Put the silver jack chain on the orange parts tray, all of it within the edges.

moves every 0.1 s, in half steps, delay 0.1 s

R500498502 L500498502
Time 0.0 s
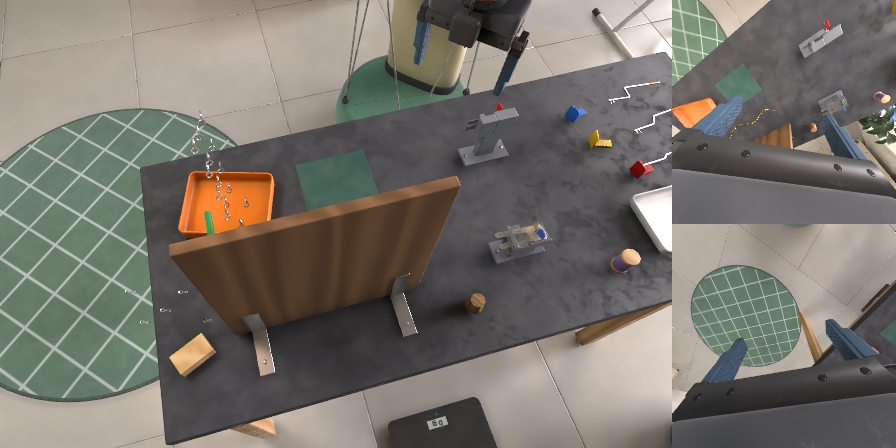C563 R437641457500600500587500451110e369604562 L544626373500600500587500451110e667591396

L498498500498502498500
L494498496494504496500
L484498491490506492500
L473500485485510489494
L465502478479514483500
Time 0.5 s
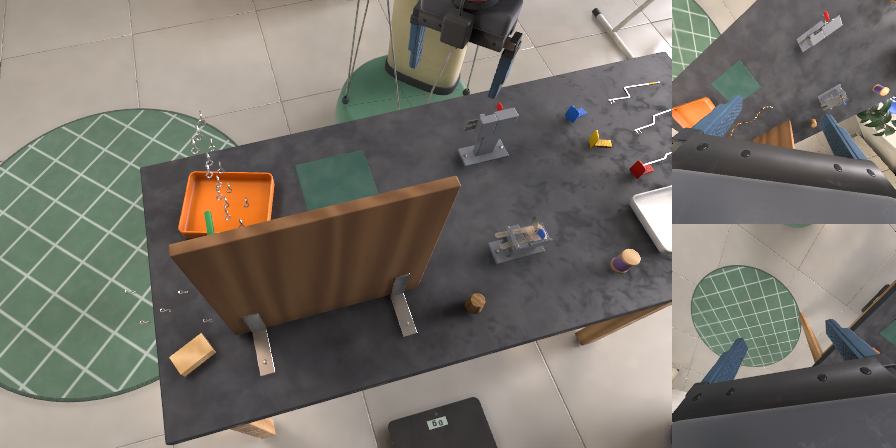C563 R437641457500600500587500451110e369604562 L542626371504600495585494448104e664589395

L459502472475518481489
L455502470471518479500e421470479
L453502470471518479490e417470482
L455500472473518479500e421476483
L455500470473520479490e421478485
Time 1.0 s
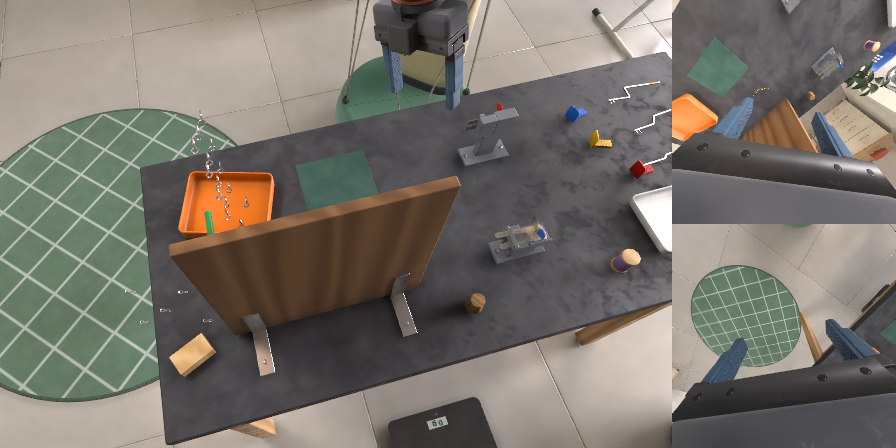C563 R437641457500600500587500451110e369604562 L530628363519594471573467440083e648582390

L455500468471520479500e425476489
L455500468471520479490
L455500470473518479500
L455500468473518479490
L456500466473518479500
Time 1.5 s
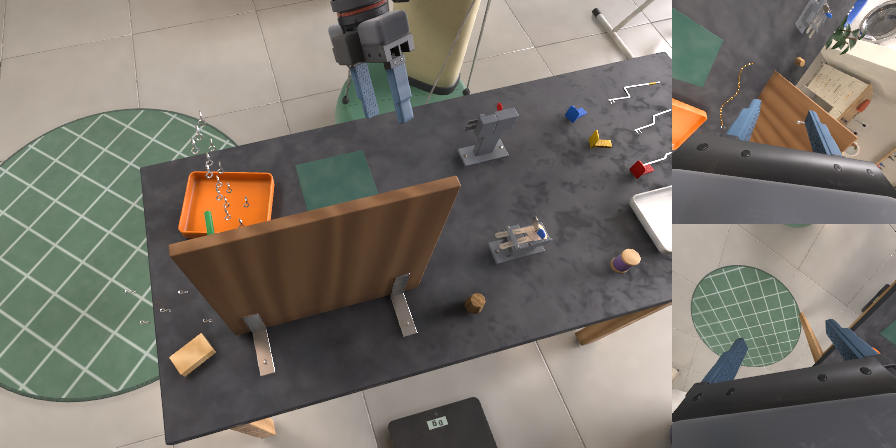C563 R437641457500600500587500451110e369604562 L518629354529579446553440440054e630576388

L458500466471520481489e434484499
L458500464471520481500
L460500462471520479490
L464504458473518479500
L468506453473520479492
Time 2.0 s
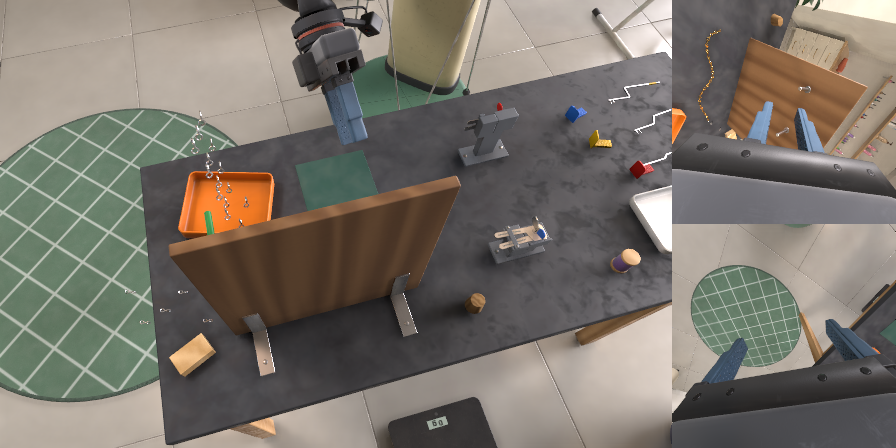C563 R437641458500600500587500451110e369604562 L506629345530557424530418451032e615571388

L476506453475518481500e454498500
L488504456477516483500e466496501
L497502466481512487500
R504496502 L503502476488510491500
L503502488494506496500
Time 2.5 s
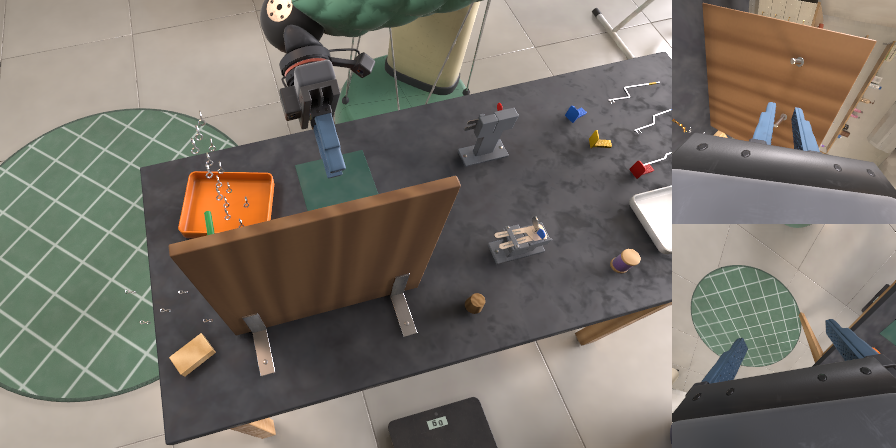C563 R437641458500600500587500451110e369604562 L501631334526536411511407465024e607569389

hold
L504498500
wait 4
L506496502
hold
hold
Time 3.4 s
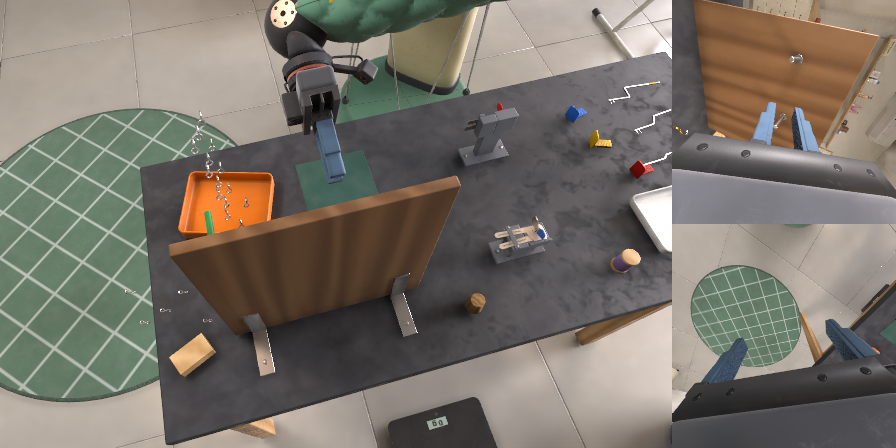C563 R437641457500600500587500451110e369604562 L501632332525535410509406467024e607569389

hold
L506500492
L511504479
L516512459
L520518445
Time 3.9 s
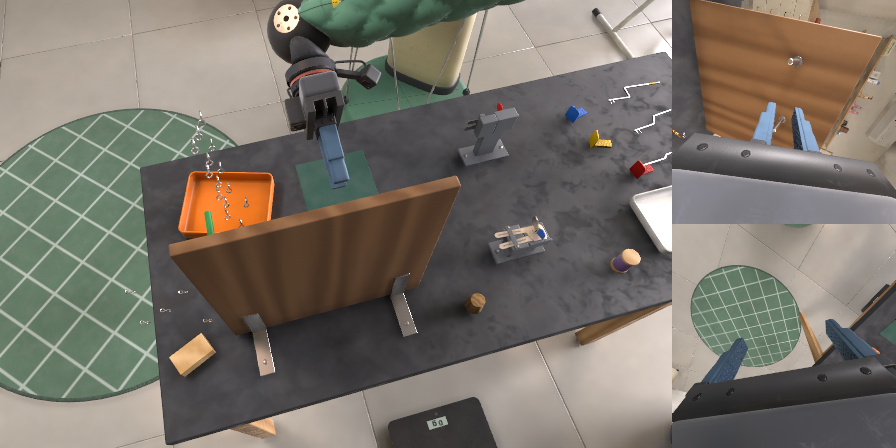C563 R437641457500600500587500451110e369604562 L503632329525535410509406467024e608570389

L522518443e498524490
L518514451
L512510465
L511506475
L508502490
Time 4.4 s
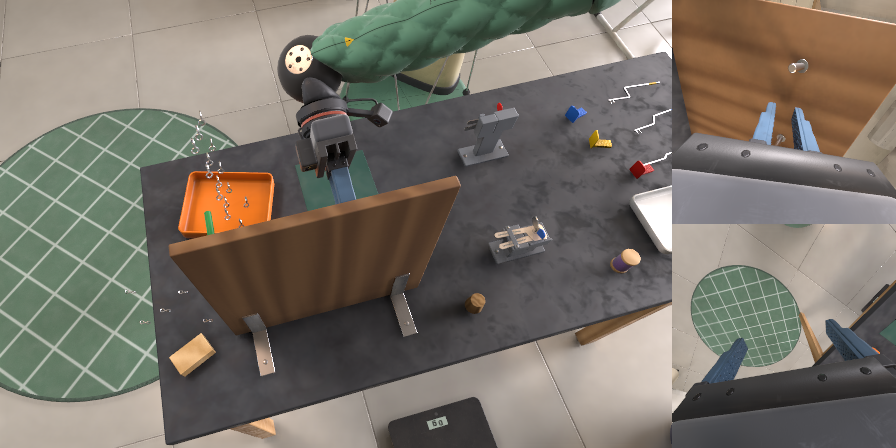C563 R437641457500600500587500451110e369604562 L506637317525535410509406467024e610574387

hold
hold
L502498502498500500476
hold
L502498500500500500500
hold
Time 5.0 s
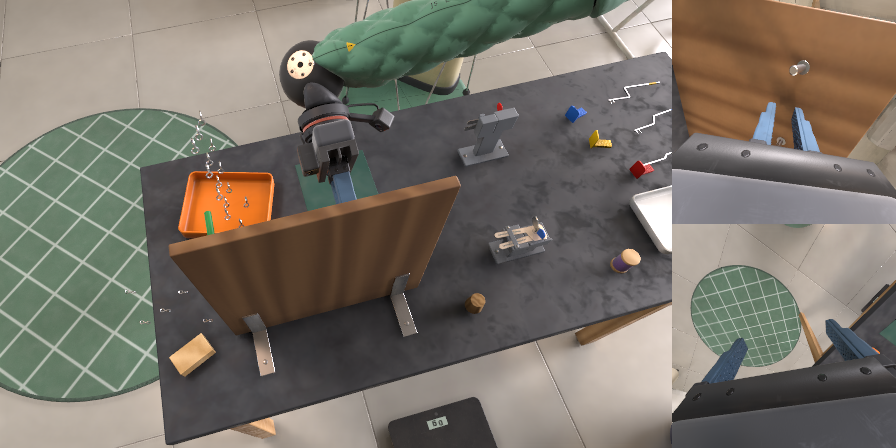C563 R437641457500600500587500451110e369604562 L507638316525534409509406467016e611575387

hold
L504496502
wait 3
L500492506
L499482512
L497468522
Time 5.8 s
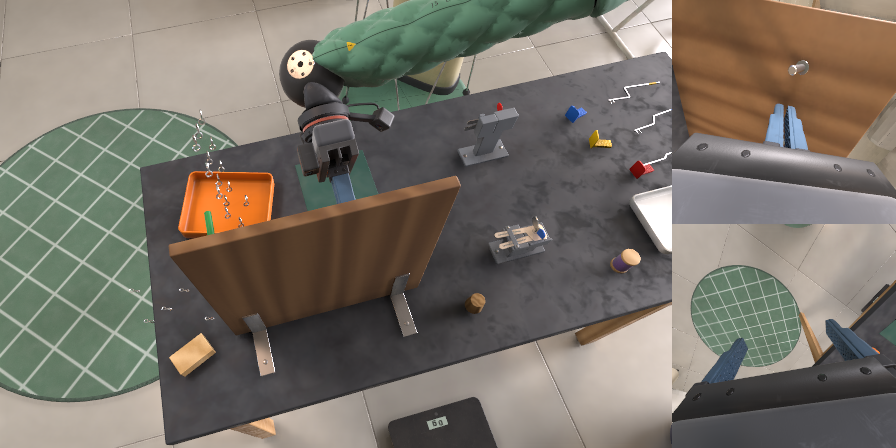C563 R437641457500600500587500451110e369604562 L507637316525534409509406467004e611575387

L495458532e488484507
L492448540506500502500e488478509
L486440547512500503500e490476510
L478442551522500507500e488482509
L468448553528500509500e482488505
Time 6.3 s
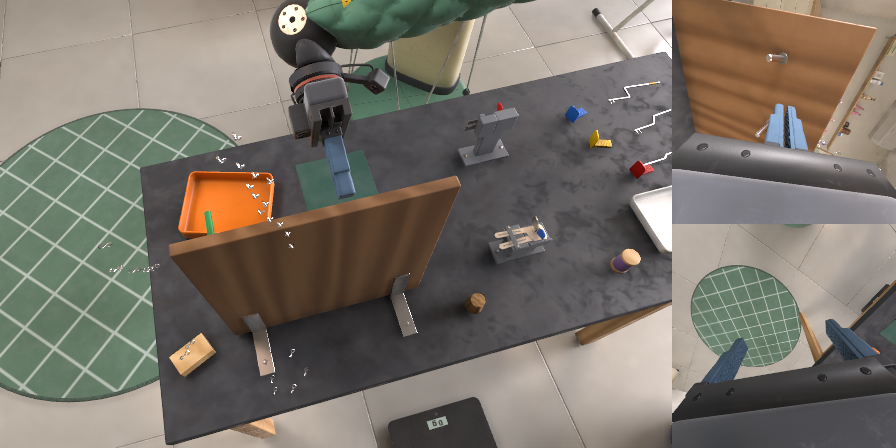C563 R437641458500600500587500451110e369604562 L504626325525538411510408463004e611568390

L456458552532498509500e468496501
L446472550534498508500e454502498
L434486547534500510500e442512495
L426494543534500510500e436518493
L424504539534500510500e428526491
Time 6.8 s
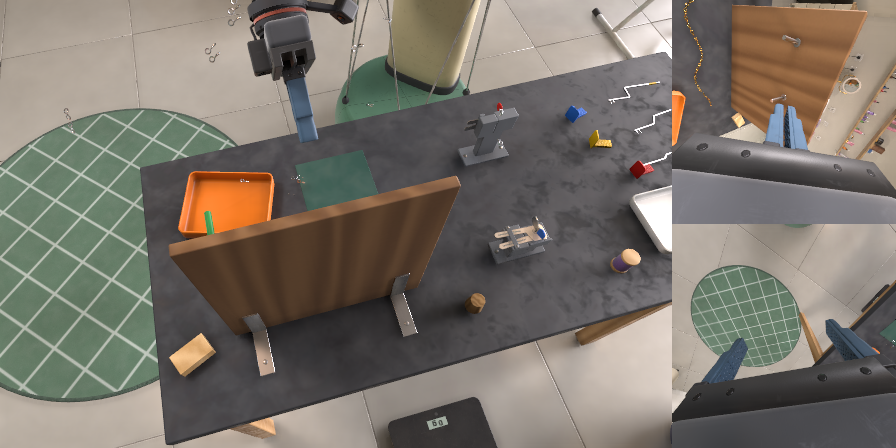C563 R437641457500600500587500451110e369604561 L491617338521564426517423439004e605565391

L424510537534500510500e426530491
L424512537534500510500e426534493
L424512537534502510500e424538493
L425510535532500511500e426538495
L433510531529500511500e432536497
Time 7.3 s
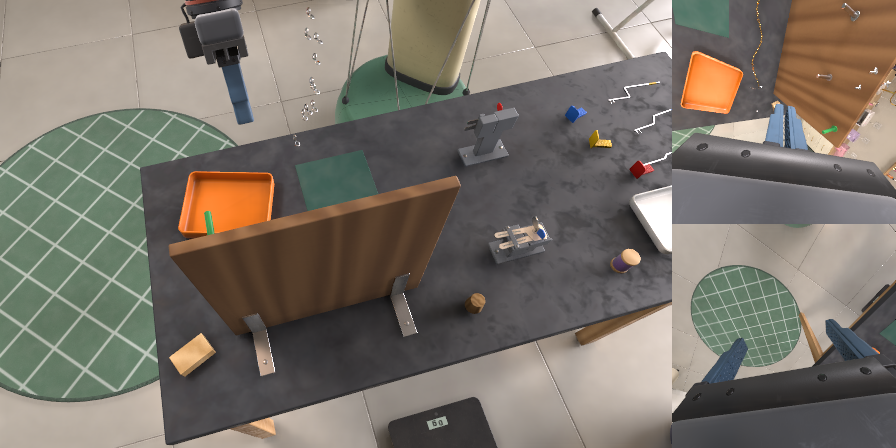C563 R437641457500600500587500451110e369604561 L470620348515585450523448418004e588571390

L447508526524500509500
L459506522520500507500
L473500515514500505500
L482500511508500504500
hold
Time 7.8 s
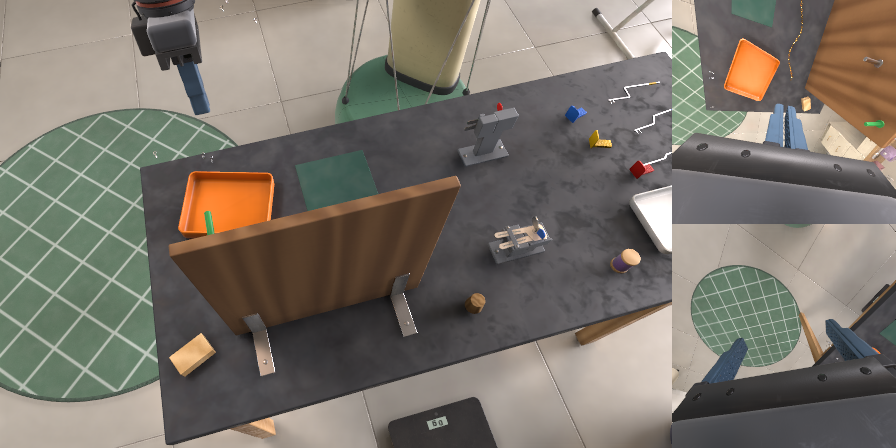C563 R437641457500600500587500451110e369604561 L456623354509595469526468409004e577577389

hold
L502496502
hold
hold
hold
